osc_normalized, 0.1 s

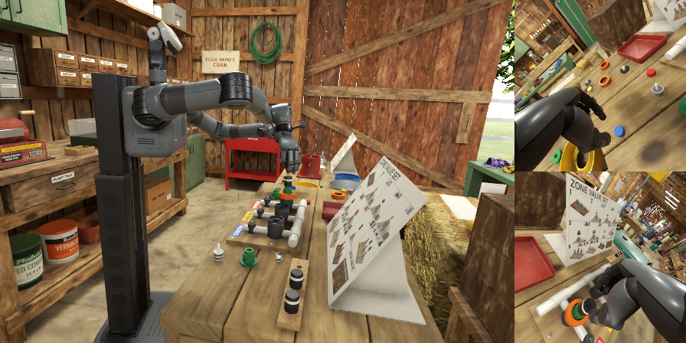R 556 -105 176, 0 0 -100, 13 -99 0, 37, tips 15 19 123, 26 73 124, 6 72 124, -13 42 60. L 605 207 103, -1 1 -100, -96 30 1, 11, tips 17 -28 124, 25 -67 124, 6 -44 74, -13 -40 66. Base. Camera 412 -1170 431, 2 97 -25, 100 -1 4

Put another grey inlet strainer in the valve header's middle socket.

[0.011, -0.024, 0.052, -0.001, -0.002, 0.104, 0.18, 0.000, 0.000, 0.000, 0.000, 0.000, 0.000, 0.000, 0.000, 0.000, 0.000, 0.000, 0.000, 0.000, -0.140, -0.022, -0.003, 0.000, -0.032, 0.75, 0.000, 0.000, 0.000, 0.000, 0.000, 0.000, 0.000, 0.000, 0.000, 0.000, 0.000, 0.000, 0.000, 0.000, 0.000]
